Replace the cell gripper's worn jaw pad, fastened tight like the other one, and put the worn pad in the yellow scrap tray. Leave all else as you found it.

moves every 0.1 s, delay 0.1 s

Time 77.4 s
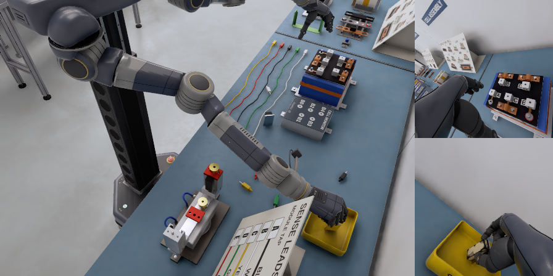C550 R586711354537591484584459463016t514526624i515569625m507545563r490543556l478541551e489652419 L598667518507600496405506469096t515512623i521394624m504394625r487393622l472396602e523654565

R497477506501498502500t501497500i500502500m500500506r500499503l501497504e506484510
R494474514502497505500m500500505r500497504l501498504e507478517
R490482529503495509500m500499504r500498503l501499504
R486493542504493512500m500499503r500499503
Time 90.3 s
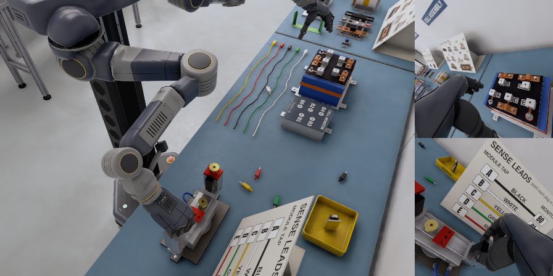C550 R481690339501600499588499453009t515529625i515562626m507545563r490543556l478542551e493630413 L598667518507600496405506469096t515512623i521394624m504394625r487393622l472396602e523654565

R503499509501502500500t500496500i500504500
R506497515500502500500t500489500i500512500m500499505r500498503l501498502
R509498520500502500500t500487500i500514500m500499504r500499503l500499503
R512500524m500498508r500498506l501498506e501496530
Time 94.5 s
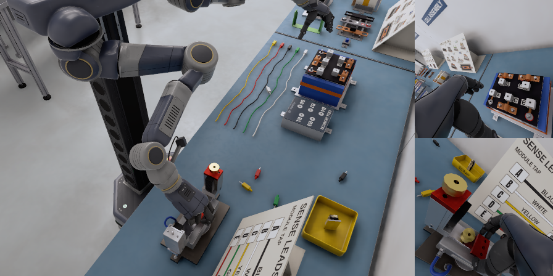C550 R490706356500600500588500452045t515517624i524578625m506576625r490540566l479539559e493637433 L598667518507600496405506469096t515512623i521394624m504394625r487393622l472396602e523654565

Rt500499500i500495500m500499500
Rt500502500i500499500
Rt500508499i500497499m500497499r500500498l500500499
Rt501515498i500496499m500495499r500500497l501500497
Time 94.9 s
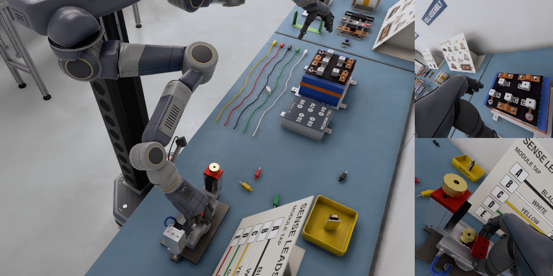C550 R490706356500600500588500452042t515516625i524573626m506574625r490540566l479539559e493637433 L598667518507600496405506469096t515512623i521394624m504394625r487393622l472396602e523654565

R498499500t501515497i499494498m500494498
R498494500t501515497i499492499m500492498r500500497
R499487500r500500497l501500498e501490499
R499476500l500500498e502484501
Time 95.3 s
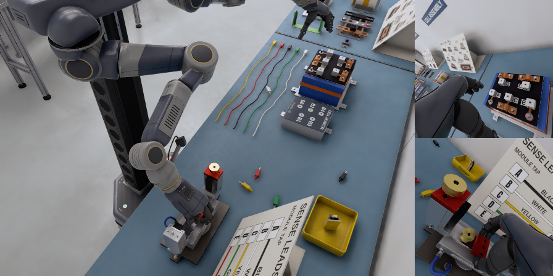C550 R490705356500600500588500452039t515520624i524574625m506574625r490540563l479540557e493637433 L598667518507600496405506469096t515512623i521394624m504394625r487393622l472396602e523654565

R498465499r500500497l500500498e502481502
R498457498l500500498e501477498
R496454494r500501497l500501498e502476494
R488462482e501481478
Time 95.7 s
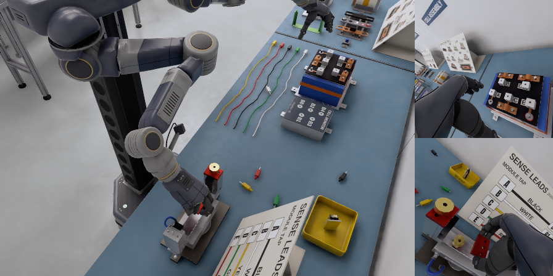C550 R490690355500600500588500452039t515519624i524573626m506574625r490540560l479540554e493628433 L598667518507600496405506469096t515512623i521394624m504394625r487393622l472396602e523654565

R480475469501501500500e501488460
R477488462r500501498l500501498e499496453
R478497462500501499500e496501455
R482503472e496502468
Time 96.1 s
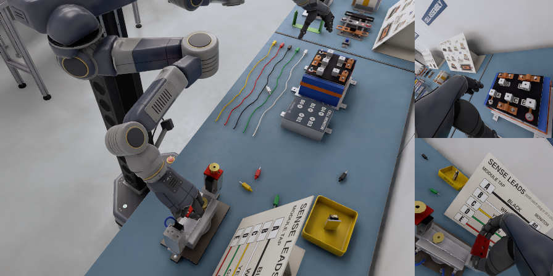C550 R483678343500600500587500451039t515519624i524573626m506574625r490541557l478541552e494622419 L598667518507600496405506469096t515512623i521394624m504394625r487393622l472396602e523653565

R488505483500501500500r499502499e497502481
R493506492
R497507497
R498506499
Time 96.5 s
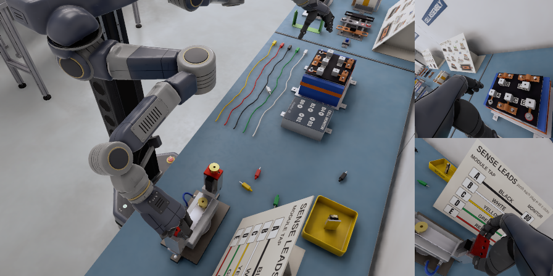C550 R478680334500600501587500450039t515519624i524573626m506574625r490543556l478541551e492624408 L598667518507600496405506469096t515512623i521394624m504394625r487393622l472396602e522653565

hold
hold
hold
R500500500
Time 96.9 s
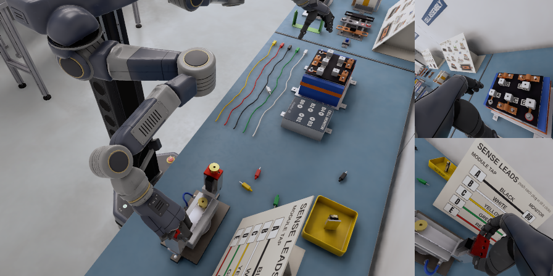C550 R478682334500600501587500450039t515519624i524573626m506574625r490543556l478541551e492625407 L598667518507600496405506469096t515512623i521394624m504394625r487393622l472396602e522653565

R500501500500500499500
R500502500
R499503500
R499503499
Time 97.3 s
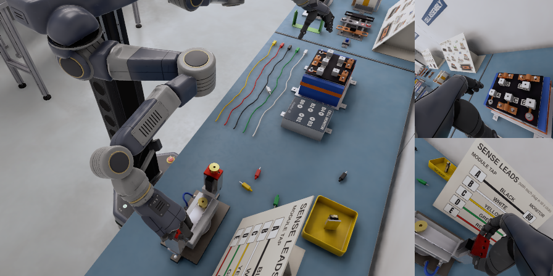C550 R479683334501600501587500450039t515519624i524573626m506574625r490543556l478541551e492625408 L598667518507600496405506469096t515512623i521394624m504394625r487393622l472396602e522653565

R498503499
R498502500
R498502500
hold
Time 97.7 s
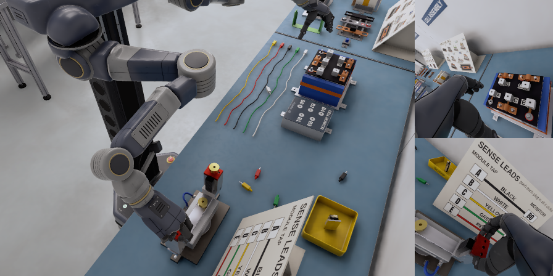C550 R478684334501600500587500450039t515519624i524573626m506574625r490543556l478541551e492626407 L598667518507600496405506469096t515512623i521394624m504394625r487393622l472396602e522653565

hold
R499500500
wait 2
R499501500
R498502500
R498503500
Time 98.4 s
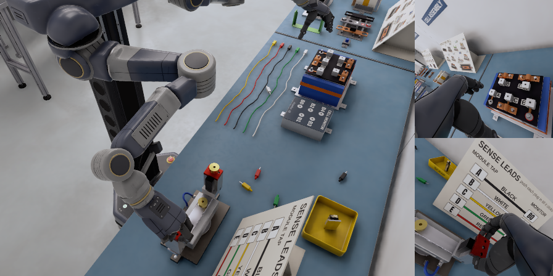C550 R479684334501600500587500450039t515519624i524573626m506574625r490543556l478541551e492626407 L598667518507600496405506469096t515512623i521394624m504394625r487393622l472396602e522653565

R498503500
R499503500t502514498
R499502500
R499501500
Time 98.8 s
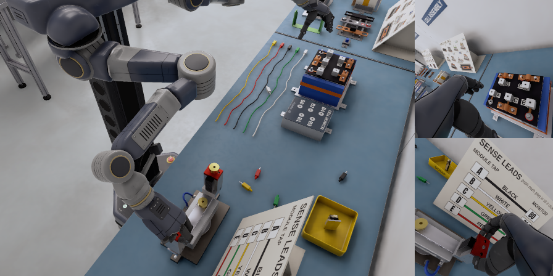C550 R478686334501600501587500450039t515519624i524573626m506573625r490543556l478541551e492627407 L598667518507600496405506469096t515512623i521394624m504394625r487393622l472396602e522653565

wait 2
R498500500500499500500t501508499i500496499m500497499
Rt500499500i500499500m500499500
Rt500498500i500502500m500502500
Rt500497500i500503500m500503500
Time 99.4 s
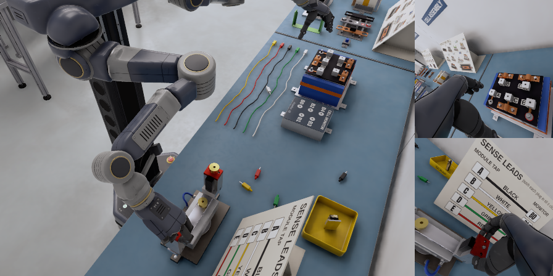C550 R478686334500600500587500451041t516518625i524574626m506574625r490543556l478541551e492627407 L598667518507600496405506469096t515512623i521394624m504394625r487393622l472396602e522653565

Rt500497500i500504500m500504500
R499499500t500496500i500504500m500504500
R499495500t500498500i500503500r500499502l501498502
R499489501r500498506l501498505
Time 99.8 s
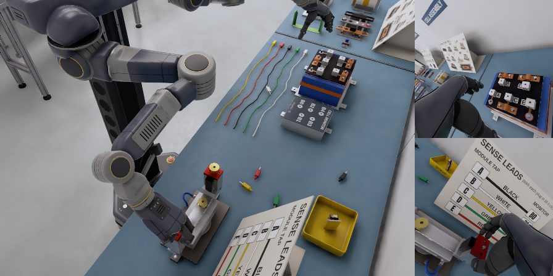C550 R478686334500600501587500451049t516514625i524578626m506578625r490543556l478541551e492627407 L598667518507600496405506469096t515512623i521394624m504394625r487393622l472396602e522653565

R502485507r500499504l500499504e502489508 Le502500499
R506483515t499500500r500497504l500499503
R513489526r500498504l500500502
R519497536500501500500e505497546
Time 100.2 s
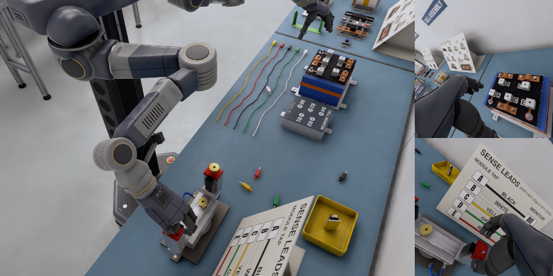C550 R481680339501600500587500451050t515514624i524579626m506579625r490540561l478539556e493623411 L598667518507600496405506469096t515512623i521394624m504394625r487393622l472396602e523654565

R522500540l501500502e502497553
R522502541r500501502e498500554
R520511537l500500502e495507549
R517522531l500500502e494510541
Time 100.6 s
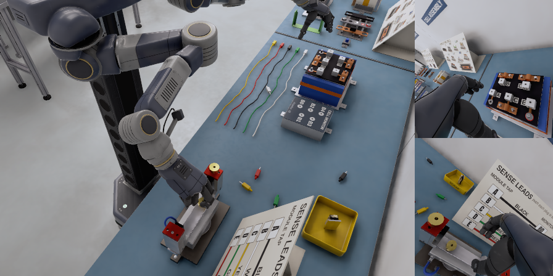C550 R491680357501600500587499450051t515514625i524579626m506579625r490540565l479539558e493623434 L598667518507600496405506469096t515512623i521394624m504394625r487393622l472396602e523654565

R510531519500500500500e494515525 Le501502499
R503533507e497519509
R500525501e499514501
R498515500
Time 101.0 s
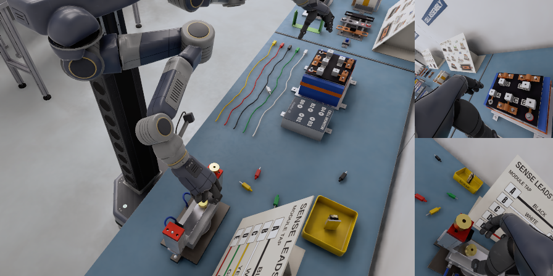C550 R495694364500600500587500450051t515514625i524579625m506579625r490540566l478539560e491629445 L598667518507600496405506469096t515512623i521394624m504394625r487393622l472396602e523654565

R498507501
hold
hold
hold
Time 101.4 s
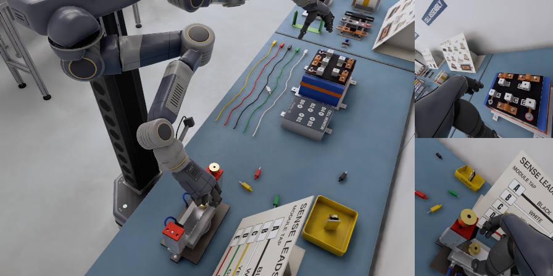C550 R495696364500600500587500450051t515514625i524579625m506579625r490540566l478539560e491632445 L598667518507600496405506469096t515512623i521394624m504394625r487393622l472396602e523654565

R499505498t500505500i500496500m500496500
R500511498i500495500
R500513499t500505500i500495500m500495500
R499512500t500505500i500496500m500496500
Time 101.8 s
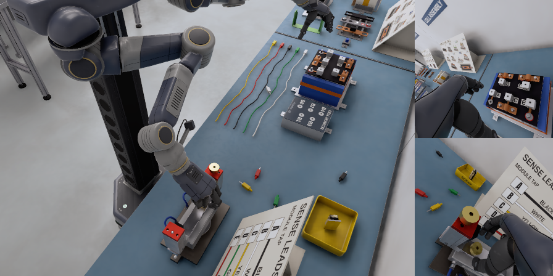C550 R496700364500600500587500450043t515517625i524576626m506576625r490540566l478539560e491633445 L598667518507600496405506469096t515512623i521394624m504394625r487393622l472396602e523654565

R498510500m500499500
R498508500t501508498i500496499m500497499r500500498l501500498
R499505499t500502500i500498500m500499500r500500501l501500500
Rt500499500i499500500r500500501
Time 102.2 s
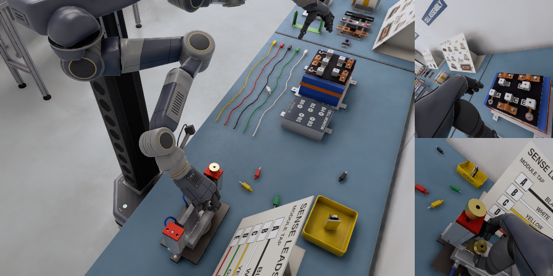C550 R495704364500600500587500450033t515524624i524571625m506572624r490540565l479539559e490636445 L598667518507600496405506469096t515512623i521394624m504394625r487393622l472396602e523654565

Ri500501501m500500501l500500501
Ri500501500
Rt500504500i500496500m500497500
Ri500494500m500495500
Rt500505500m500495500
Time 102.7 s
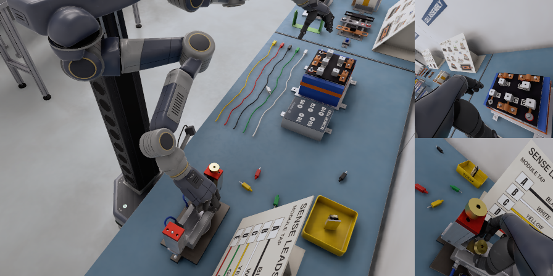C550 R496704364500600500587500450032t515523624i523570626m506571625r490540566l479539560e490637445 L598667518507600496405506469096t515512623i521394624m504394625r487393622l472396602e523654565

Rt500504500i500494500m500495500
Rt500504500i500494500m500495500
Rt500504500i500494500m500495500
Rt500501500i500498500m500499500
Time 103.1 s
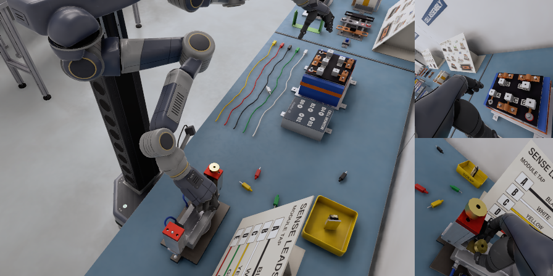C550 R496704364500600500587500450022t515527625i524564626m506565626r490540566l479539560e490637445 L598667518507600496405506469096t515512623i521394624m504394625r487393622l472396602e523654565

R498500500t501510497i499495498m500497498r500500499l500500499
Rt502519494i499491496m499493496r500500497l500500497
Rt502524492i498488496m499490496l501500497
R499498500t502522493i498488496r500500497e501495500
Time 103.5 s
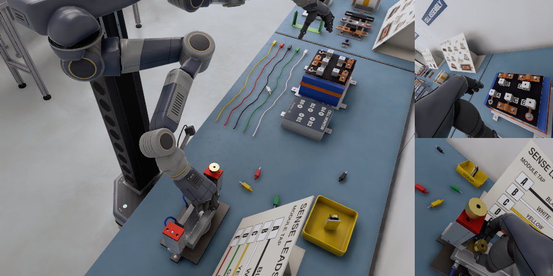C550 R495704364500600500587500450020t515529624i524563625m506564625r490540564l478539558e490637445 L598667518507600496405506469096t515512623i521394624m504394625r487393622l472396602e523654565

R499493500i498487496m500490496r500500497l501501497
R498485500
R499473500r500500497
R499462500500497500500t502522493r500500497l500500498e502478499
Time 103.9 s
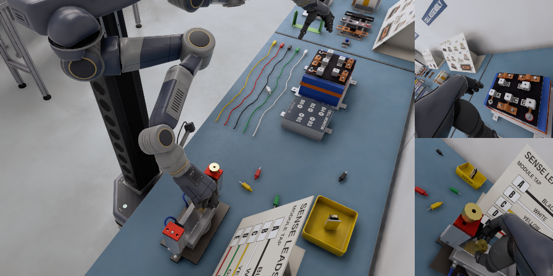C550 R495699364500600500587500450019t515529624i525562625m506563625r490540561l479540555e491634445 L598667518507600496405506469096t515512623i521394624m504394625r487393622l472396602e523654565

R499458500500485500500e505479486
R498460499500471500500i497488496r500501497l500500498e508483468
R496465494500464501500e507486456 Le501500499
R493471489501463501500e505486451
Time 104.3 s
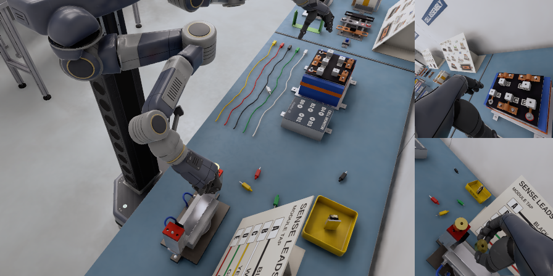C550 R495682364500600499598500478019t515529624i524562625m506563625r490540558l479540552e493626439 L598667518507600496405506469096t515512623i521394624m504394625r487393622l472396602e523654565

R488481483501462500500t503522492r500501499l500501499e500475444
R484490476501462499500e493466438
R481495471501462499500e485466436
R480498469500462500500t503522493r499501499l500501499e479470440
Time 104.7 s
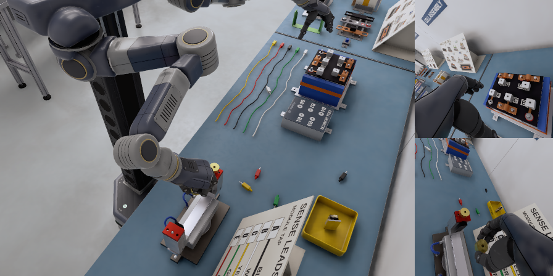C550 R490675355500600500594500535019t515529624i524563626m506564625r490541557l478541551e493615415 L598667518507600496405506469096t515512623i521394624m504394625r487393622l472396602e523654565

R480499468500462500500e475476446
R480499469500462500500e472482450
R480500469500463500500e470488455
R482502471500464500500e474501461
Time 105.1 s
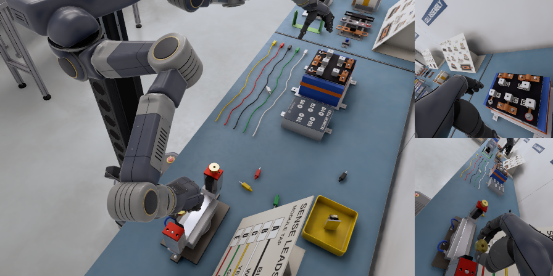C550 R482674341500600500558500581019t515529624i524563626m506563625r490542556l478542551e482604390 L598667518507600496405506469096t515512623i521394624m504394625r487393622l472396602e523654565

R487507480499465500500e484509474
R493511490499468500500e494513487
R497511497500476500500e500515494
R499509500500483500500e502512498
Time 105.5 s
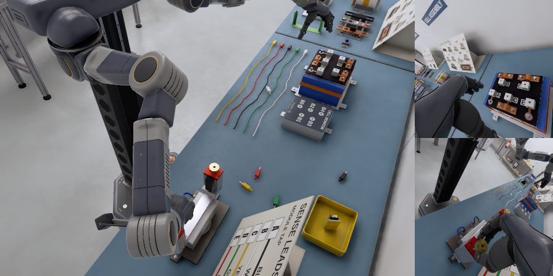C550 R478678333500600500511500599019t515529624i524563626m506563625r490542556l478542551e474606378 L598667517507600496405506469096t515512623i521394624m504394625r487393622l472396602e523654565

R499505501500491500500
hold
hold
hold
R498501500
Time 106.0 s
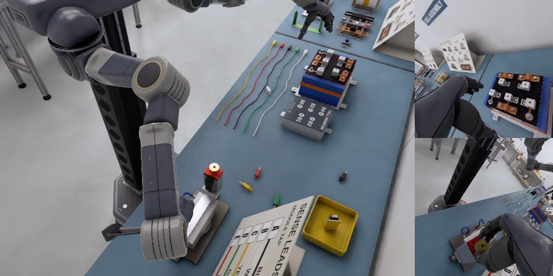C550 R478680333500600500499500600019t515529624i524563626m506563625r490542556l478542551e475609378 L598667518507600496405506469096t515512623i521394624m504394625r487393622l472396602e523654565

R499502500
R499502500
R499502500
R498502501
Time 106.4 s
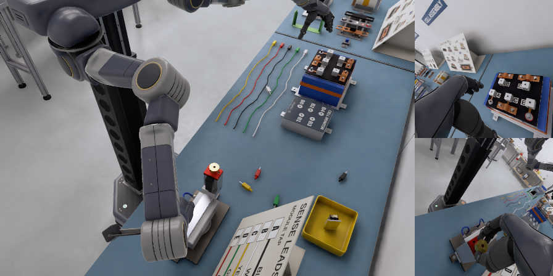C550 R478681333500600500500500600019t515529624i524563626m506563625r490542556l478542551e475610377 L598667518507600496405506469096t515512623i521394624m504394625r487393622l472396602e523654565

R498502501499501500500
R499500501500508500500
R499500501500517500500
R498501500500531499500e495490498
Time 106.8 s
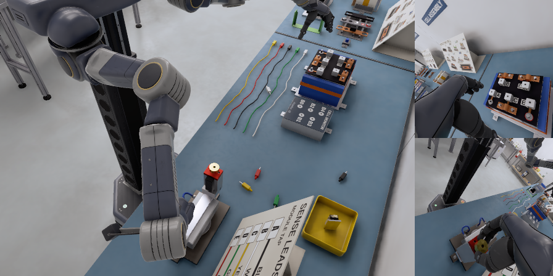C550 R478682333500600500505500600019t515528624i524562625m506563625r490542556l478542551e475610377 L598667518507600496405506469096t515512623i521394624m504394625r487393622l472396602e523654565

R498500500500544499500
R498500500500549500500e498482506
R499500500500550500500
R499500500500550500500
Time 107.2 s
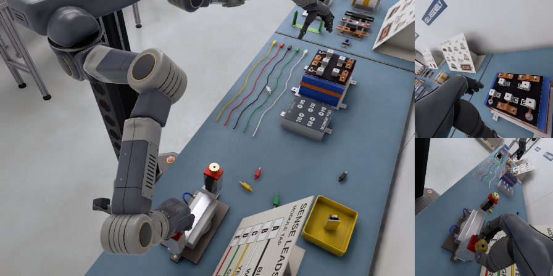C550 R478682333500600500561500579019t514529624i524562626m506563625r490542556l478542551e474603378 L598667518507600496405506469096t515512623i521394624m504394625r487393622l472396602e523654565

R498501500500550500500
R498501500500550500500e519499528
R498500500499549500500
R498500500499549501500e523505540
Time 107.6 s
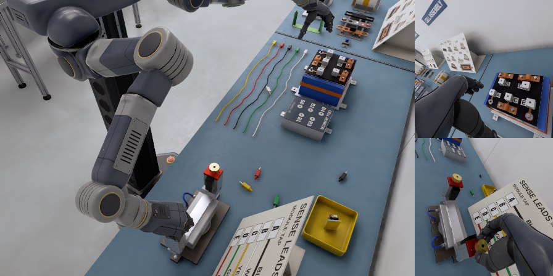C550 R478682333500600501599500513019t514529624i524562626m506564625r490542556l478542551e478599387 L598667518507600496405506469096t515512623i521394624m504394625r487393622l472396602e523654565

R498500500500550500500
R498500500500550500500
R498500500500549500500e512498548
R498500500500545501500
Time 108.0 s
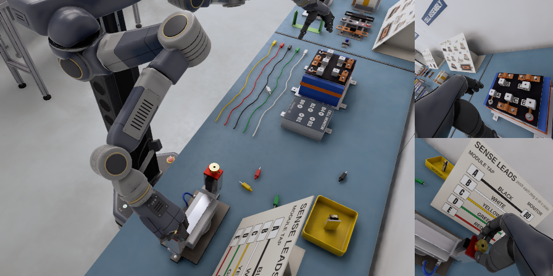C550 R478682333500600501580500440019t514529624i524563626m506564625r490542556l478542551e487600406 L598667518507600496405506469096t515512623i521394624m504394625r487393622l472396602e523654565

R498501501500541501500t504522493m500491497r500501500e510512544
R498501501500537501500
R498501501500533501500e506520531
R498501500500531501500i497486495m499490496
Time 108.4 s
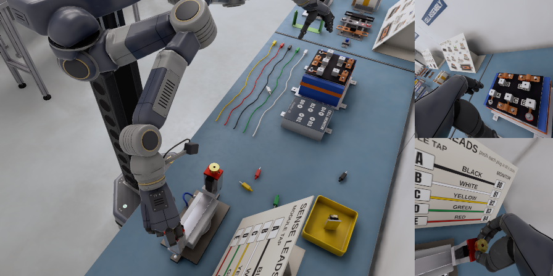C550 R478682333500600501528500404019t515530624i524563626m506564625r490543556l478542551e490602424 L598667518507600496405506469096t515512623i521394624m504394625r487393622l472396602e523654565

R499500500500530501500
R498500500500530500500e506543517
R498500500500531500500e506560512
R498500500500533500500e501562501
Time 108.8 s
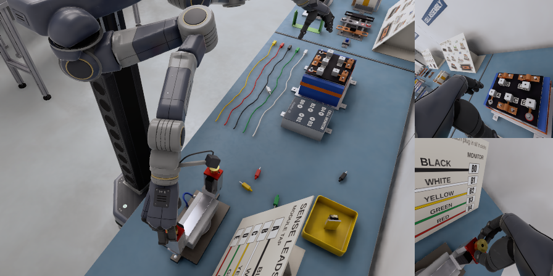C550 R478682333500600500481500402019t516529624i523564626m506563625r490543556l478542550e493616434 L598667518507600496405506469096t515512623i521394624m504394625r487393622l472396602e523654565

R498501500501540499500e499548489
R498501500501547499500
R498500500501550500500
R498500500500549500500e501498459
